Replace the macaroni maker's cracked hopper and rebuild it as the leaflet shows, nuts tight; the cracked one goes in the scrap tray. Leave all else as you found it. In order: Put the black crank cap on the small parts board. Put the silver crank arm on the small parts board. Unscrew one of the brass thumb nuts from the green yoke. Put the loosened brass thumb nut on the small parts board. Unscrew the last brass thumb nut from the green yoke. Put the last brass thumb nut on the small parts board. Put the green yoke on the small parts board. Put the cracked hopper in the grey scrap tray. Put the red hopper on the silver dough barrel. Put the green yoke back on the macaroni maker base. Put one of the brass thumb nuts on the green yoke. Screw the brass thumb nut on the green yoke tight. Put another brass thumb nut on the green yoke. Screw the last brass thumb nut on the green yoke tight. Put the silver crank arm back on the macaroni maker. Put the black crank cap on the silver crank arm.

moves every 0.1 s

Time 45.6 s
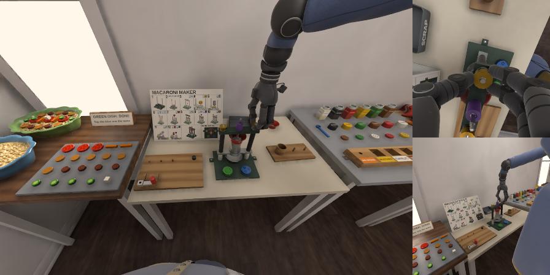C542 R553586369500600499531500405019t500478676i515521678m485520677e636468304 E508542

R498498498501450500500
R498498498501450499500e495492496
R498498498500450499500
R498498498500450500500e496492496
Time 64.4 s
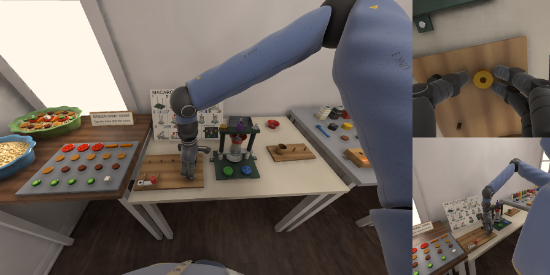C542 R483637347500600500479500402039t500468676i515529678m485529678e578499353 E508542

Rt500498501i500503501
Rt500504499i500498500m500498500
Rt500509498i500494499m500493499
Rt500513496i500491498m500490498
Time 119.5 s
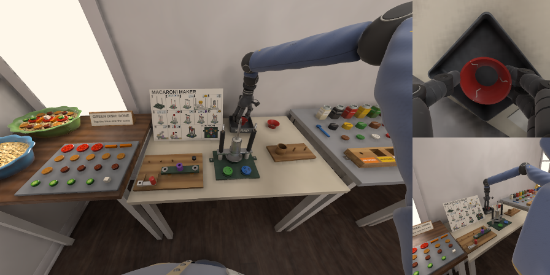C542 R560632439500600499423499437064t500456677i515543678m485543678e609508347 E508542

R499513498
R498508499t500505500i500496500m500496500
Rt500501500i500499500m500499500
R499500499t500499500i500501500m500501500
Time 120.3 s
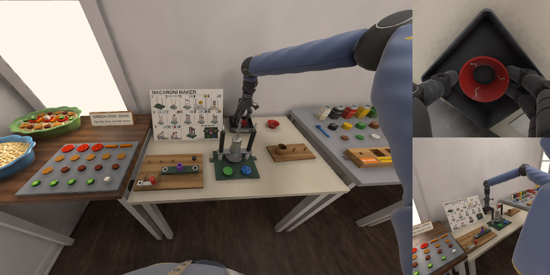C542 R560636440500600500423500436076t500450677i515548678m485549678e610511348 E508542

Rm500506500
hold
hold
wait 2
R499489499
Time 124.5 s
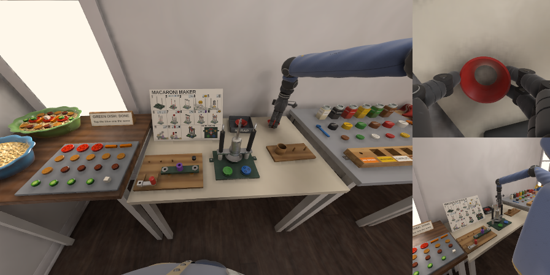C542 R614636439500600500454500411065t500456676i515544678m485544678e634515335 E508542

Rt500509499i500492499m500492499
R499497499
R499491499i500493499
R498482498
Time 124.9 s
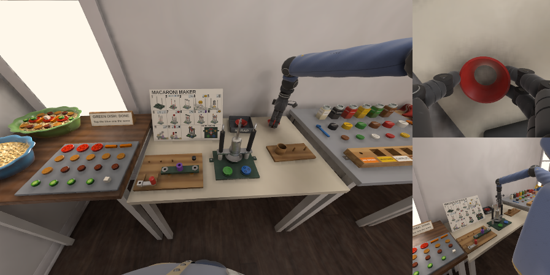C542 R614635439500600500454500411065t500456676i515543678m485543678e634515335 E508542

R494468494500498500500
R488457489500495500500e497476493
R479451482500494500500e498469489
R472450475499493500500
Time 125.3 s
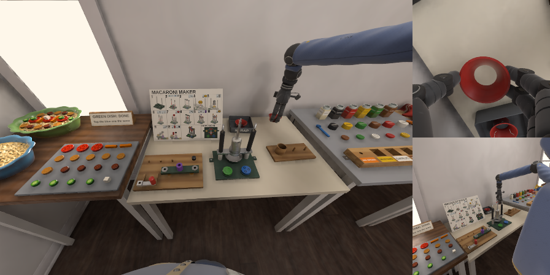C542 R609619435500600501459500409065t500456676i515543678m485543678e634504330 E508542

R468451470499493500500
R465454468499493500500
R463458466499493500500
R461459465499493500500
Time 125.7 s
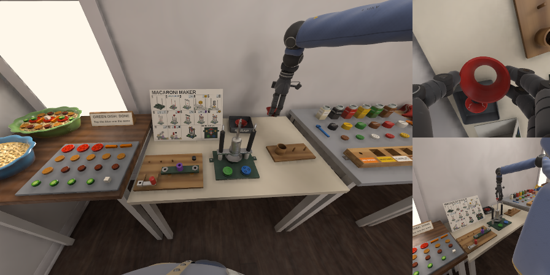C542 R595600422500600501469501405065t500456676i515543678m485543678e636491322 E508542

R460461464499493500500e497475485
R460462463499493500500
R459464462499493500500
R458465462499493501500
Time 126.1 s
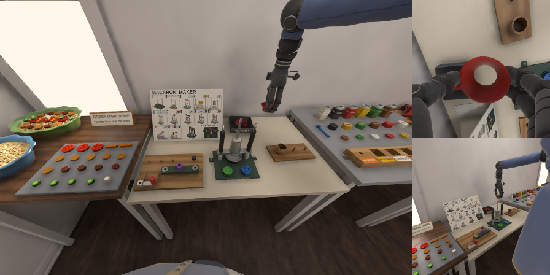C542 R578584407501600501479501402065t500456676i515543678m485543678e636480314 E508542

R458467461498492501500e494481489
R457468460498492501500e492480489
R455470460499493500500e491481491
R455472460499493500500e489480491
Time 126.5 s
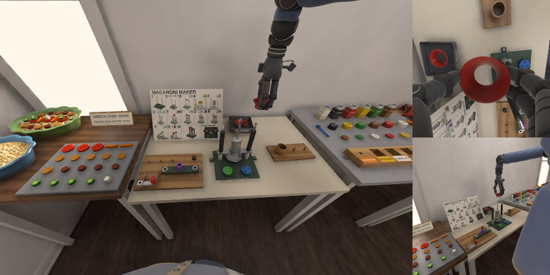C542 R561571391501600501490501401065t500456676i515543678m485543678e633471309 E508542

R455475460499493501500e483471485
R456478460499493501500e482471485
R458485462499494501500e480472485
R463495467499494501500e483480490
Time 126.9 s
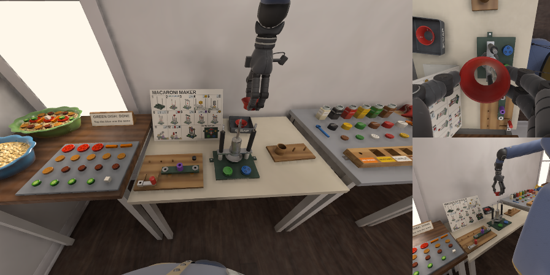C542 R543563375501600501500501400065t500456676i515543678m485543678e625458302 E508542

R474504476499496501500
R485511487499497501500
R494510495
hold
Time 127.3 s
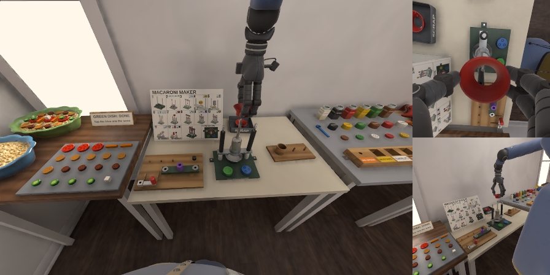C542 R536566368500600500504500400065t500456676i515543678m485543678e623456303 E508542

hold
hold
hold
hold
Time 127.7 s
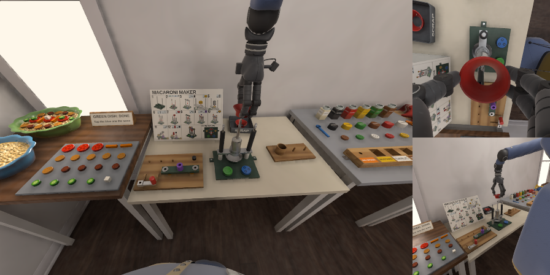C542 R536566368500600500504500400065t500456676i515543678m485543678e623456303 E508542

R499499500
R498499500
hold
hold
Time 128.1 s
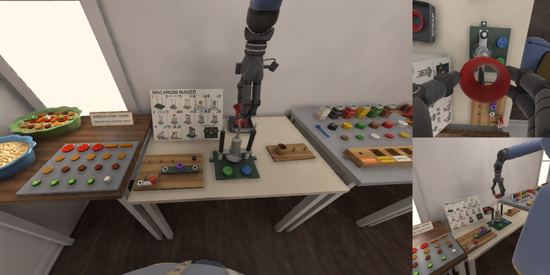C542 R536566368500600500504500400065t500456676i515543678m485543678e623457303 E508542

hold
R499508499501500500500
R499519499503500500500
R499534499505500500500e511516510
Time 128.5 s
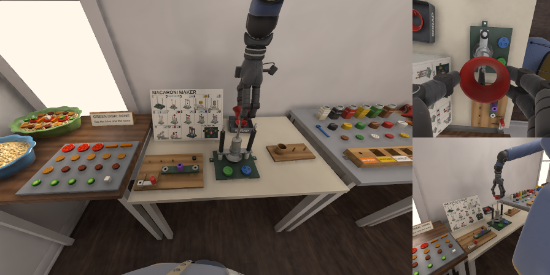C542 R536570369500600502504502400065t500456676i515543678m485543678e624459304 E508542

R499546499507500501500e513521513
R500550499508500502500e517526514
R501547499507500504500e520529513
R503536499505500505500
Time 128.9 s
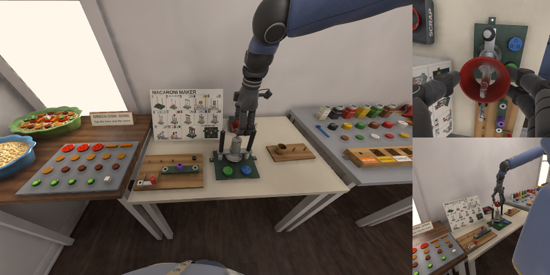C542 R536590369497599512504512401065t500456676i515543678m485543678e629468310 E508542

R504524499502500507500
R505514499500499509500
R505509499500499510500
R504506500500499510500
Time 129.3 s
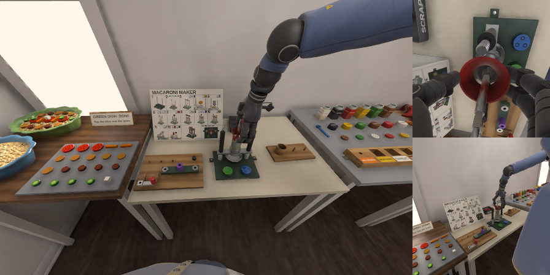C542 R538599369485598513503514401065t500456676i515543678m485543678e642479308 E508542

R501505500500499508500
R498503499500500505500
R495500499
R494499499500500500500
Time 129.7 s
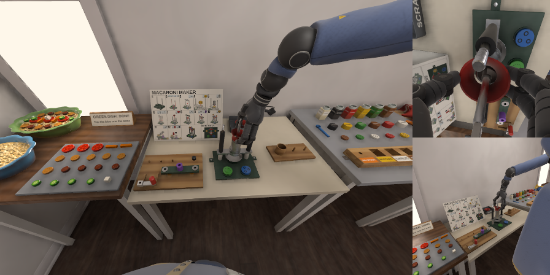C542 R537601369477597513503514401064t500456676i515543678m485543678e648484306 E508542

R494499499500500499500
R495500499500500495500
R495500499500501491500e472482513
R494501499501501488500
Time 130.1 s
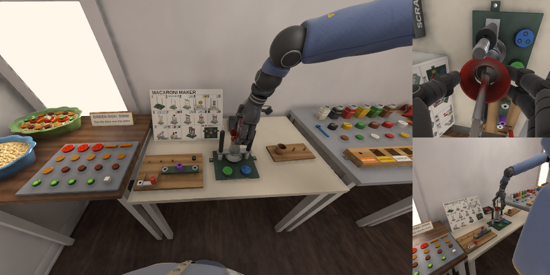C542 R536601369484598513503514401064t500456676i515543678m485543678e641480310 E508542

R495501499501501488500
R497501498501500491500
R499501499500500494500
R500501499
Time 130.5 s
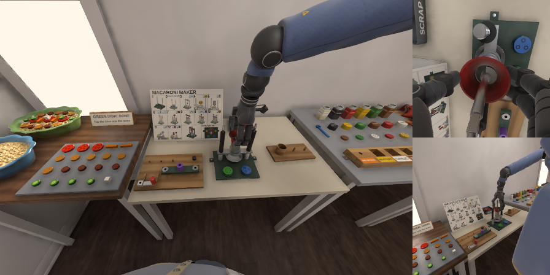C542 R536602369497599514504514401064t500456676i515543678m485543678e630474315 E508542

R499501499t500506499i500495499m500494499
R499500499t500502500i500498500m500498500
Rt500499500i500501500m500501500
Rt500498500i500503500m500503500
Rt500497500i500504500m500504500
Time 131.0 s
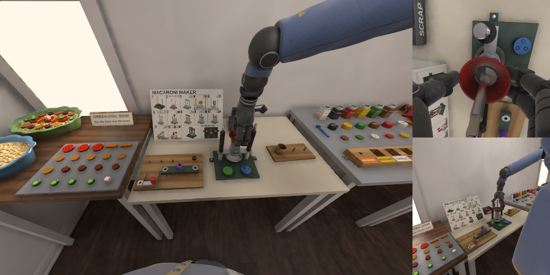C542 R536602369498599514505514401067t500455676i515544678m485544678e629474316 E508542

Rt500496500i500505500m500505500
Rt500489500i500510500m500511500
Ri500509500m500509500
Rm500506500
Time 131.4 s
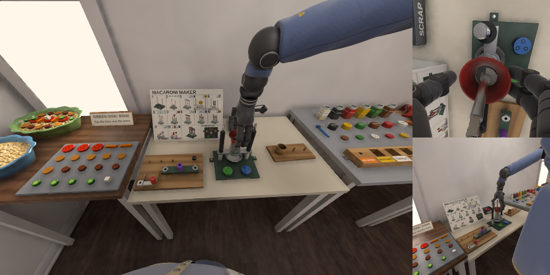C542 R536603369498599514505514401084t500446676i515552678m485553678e629474316 E508542

hold
hold
hold
R499490499
R499479499
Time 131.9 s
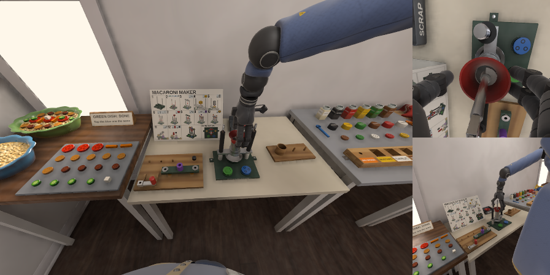C542 R536601369498599514505514401089t500443676i515555678m485555678e629473315 E508542

R499463499e500482482
R499452499
R498443499500500499500
R497441499t500505500i500495500m500495500e497476476
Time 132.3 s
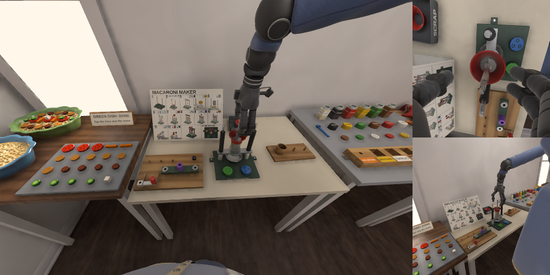C542 R536582369498599514504514401089t500443676i515555678m485555678e629464306 E508542

R491448497t500513500i500488500m500488500e492477480
R482459494499500499500i500488500m500488500e486481489
R466476488498500499500t500512500i500488500m500488500e476485503
R453491484497500500500t500501500i500499500m500499500e468489514
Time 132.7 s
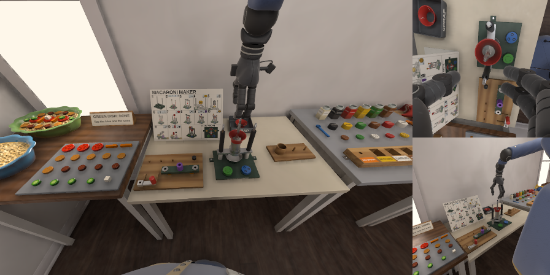C542 R528565367498599513504513401065t500456676i515544678m485543678e622455301 E508542

R445506481497500500500t500504500i500497500m500497500e463495523
R444517480497500500500t500505500i500495500m500495500e461501528
R445525480497500500500t500505500i500495500m500495500e460506531
R447529480498500500500i500495500m500495500
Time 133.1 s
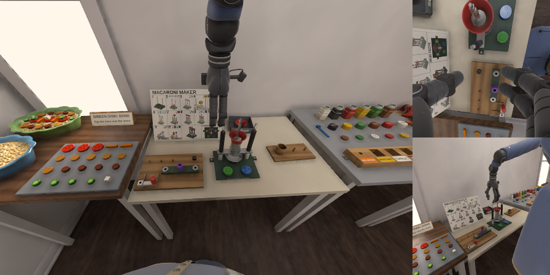C542 R506571359500600509504509400056t500461676i515539678m485539678e604453312 E508542

R450534481498500500500t500503500i500498500m500498500
R452537483497499501500t500501500i500498500
R455541484497499501500t500503500i500498500m500498500e460521533
R459545485498500501500t500499500i500499500m500499500e459523532
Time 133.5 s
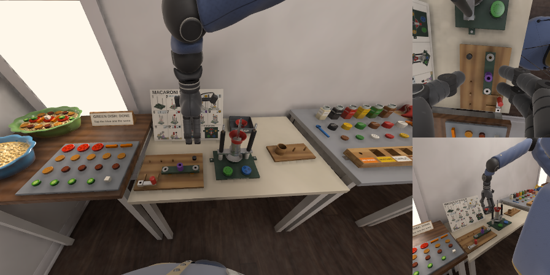C542 R485587352500600505505505400052t500463677i515537678m485537678e586460326 E508542

R463549486498500500500e461528533
R468551488498500500500t500499500e465533532
R476550492498500501500e472534529
R484546494498500501500e480532525
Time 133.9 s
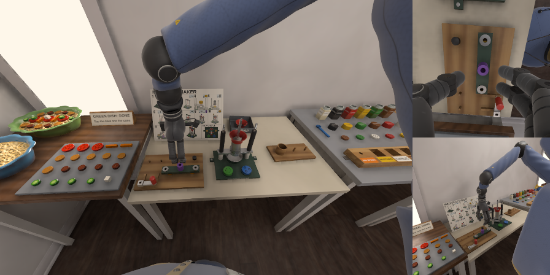C542 R472609347501600501505501400052t500462677i515536678m485536678e569472339 E508542

R492535496e488525518
R496523498
R498510499500500500500
hold
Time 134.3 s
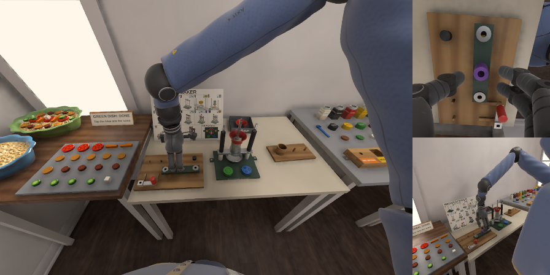C542 R470620346500600500505500400052t500462677i515536678m485536678e565479344 E508542

hold
hold
R499506500
R499513499
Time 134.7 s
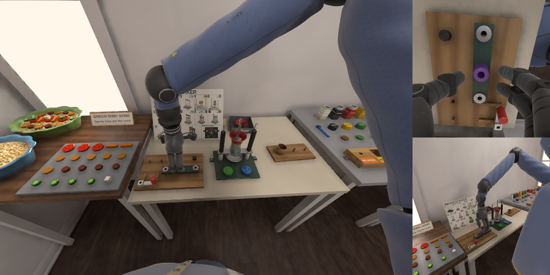C542 R470622346500600500505500400052t500462677i515536678m485536678e565480345 E508542

R499520499
R499523499
R499520500e496514508
R499514499t500504500i500496500m500496500e497510505
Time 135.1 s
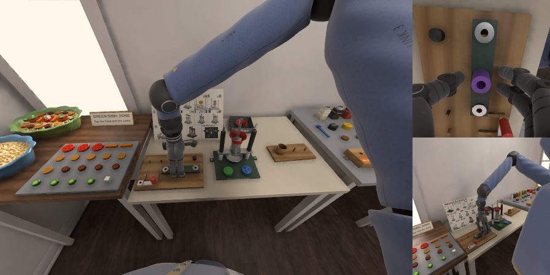C542 R470631346500600500505500400052t500462677i515536678m485536678e562486348 E508542

R499510499t500508500i500494500m500493500e499507504
R499508499t500505499i500496499m500496499
R499504499t500502500i500498500m500498500
Rt500505500i500496500m500495500
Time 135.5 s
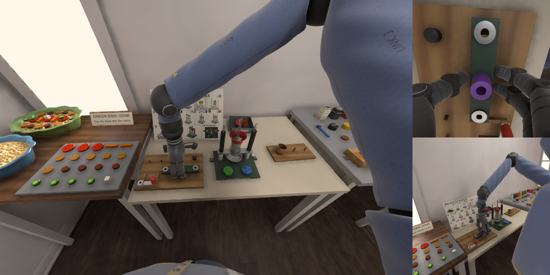C542 R470634346500600500505500400041t500468676i515532678m485531678e561488350 E508542

Rt500504501m500496501
Rt500504500i500496500m500496500
Rt500505500i500496500m500495500
Rt500500499i500496500m500499500
Rt500502500i500499500m500499500
Rt500509497i500494498m500493498
Rt500517494i500489496m500488496
Rt500520493i500486496m500485495
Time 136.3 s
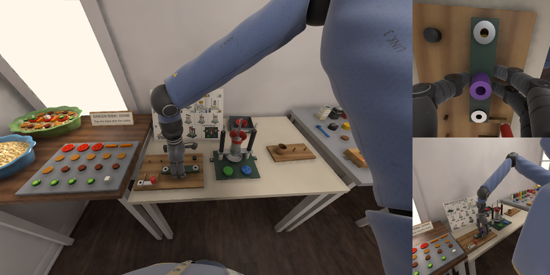C542 R470634346500600500505500400031t500473676i515527678m485527678e561488350 E508542

Rm500485495
Ri500486496
Rm500485495
hold
hold
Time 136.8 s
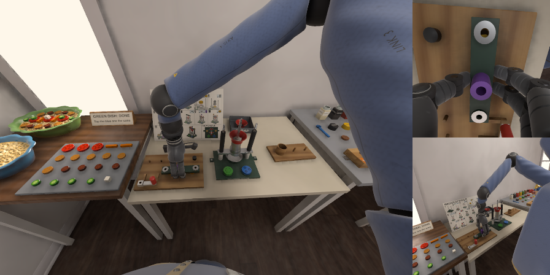C542 R470634346500600500505500400030t500474676i515526678m485526678e561488350 E508542

R499493499
R499486499
R499475499
R500465500e511479488
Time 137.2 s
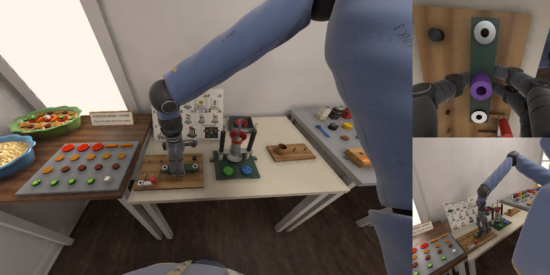C542 R470629345500600500505500400030t500474676i515526678m485527678e563485348 E508542

R503452501e517471482
R507443502e522467478
R512440504e527466475
R517440506e530467473
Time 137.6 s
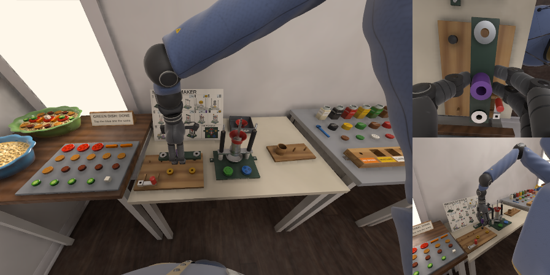C542 R473606347500600501505501400030t500474676i515526678m485526678e571471338 E508542

R523442507e534470471
R528445509e536473470
R533449511e538477470
R538453513e539480470
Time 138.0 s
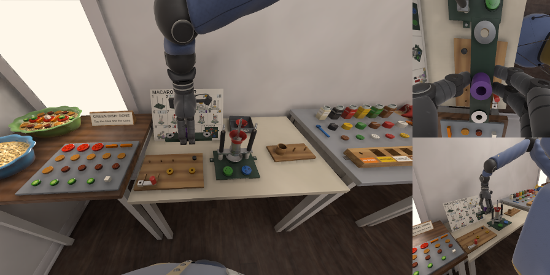C542 R485583351500600500505500400030t500474676i515526678m485526678e587459325 E508542

R543459515e539484471
R547464516e539487471
R551470517e539491472
R554476518e538495474
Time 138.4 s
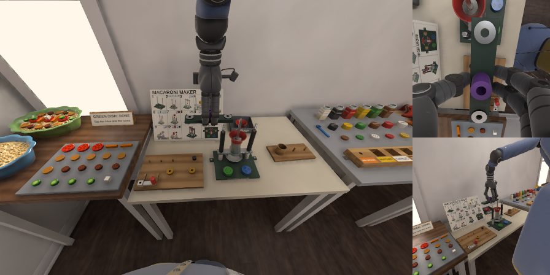C542 R505568358499600500505500400030t500474676i515526678m485526678e604453312 E508542

R556485519e537500477
R556494519e535504482
R550506517e530509489
R541516514e525512496
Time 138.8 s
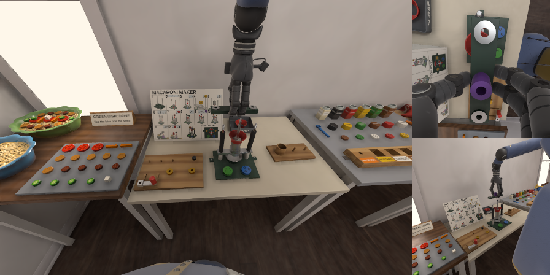C542 R528565365499600500505500400030t500474676i515526678m485526678e619455304 E508542

R525520509e516512502
R510517504e508509505
R501510500e503506505
Re501503502
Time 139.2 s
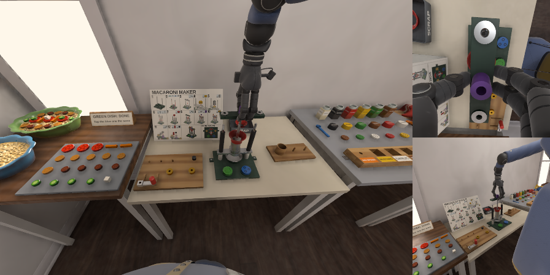C542 R535573368500600500505500400030t500474676i515526678m485526678e623459305 E508542

hold
hold
R499499499
R499501500
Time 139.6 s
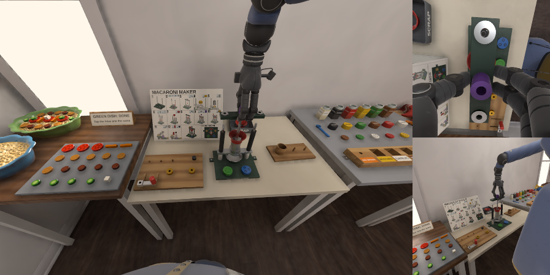C542 R536573368500600500505500400030t500474676i515526678m485526678e623459305 E508542

R499503500
R499504500
R499504499
R499503499
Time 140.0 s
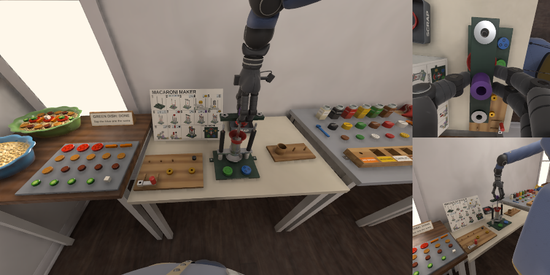C542 R536575368500600500505500400030t500474676i515526678m485526678e623460306 E508542

R498503499
R498504499
R499504499
R499504499
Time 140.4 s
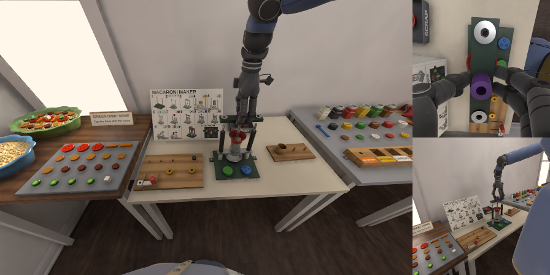C542 R536577368500600500505500400030t500474676i515526678m485526678e623461307 E508542

R499504499
R499504499
R499504499
R499504499
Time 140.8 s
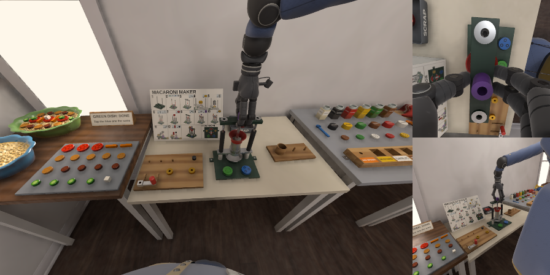C542 R536580368500600500505500400030t500474676i515526678m485526678e624462309 E508542

R499504499
R499503499e502502502
R499503498e501502502
R498504498e502503502
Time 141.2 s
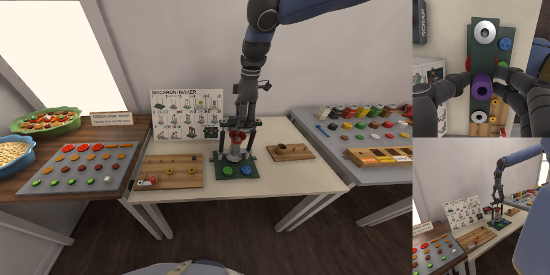C542 R536583368500600500505500400030t500474676i515526678m485526678e624463310 E508542

R498504499e502505503
R499504500501501501500e505505502
R499504499502501502500
R500504498502500502500
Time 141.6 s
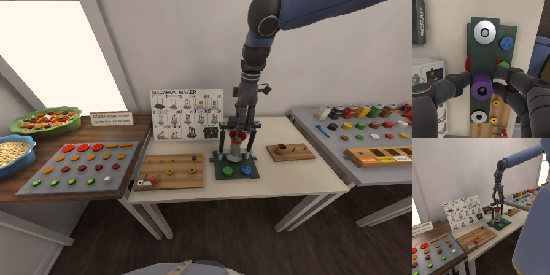C542 R536585368499600501504501400030t500474676i515526678m485526678e625465310 E508542

R500503498502500502500
R499503499
R499504499501500501500
R499504499
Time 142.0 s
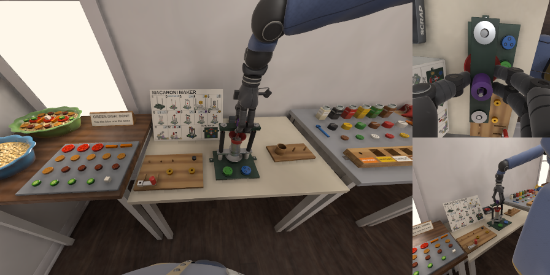C542 R536588368497600503504503400030t500474676i515526678m485526678e628467310 E508542

R499504499
R499504499
R498504499499500499500
R498503499i500485495
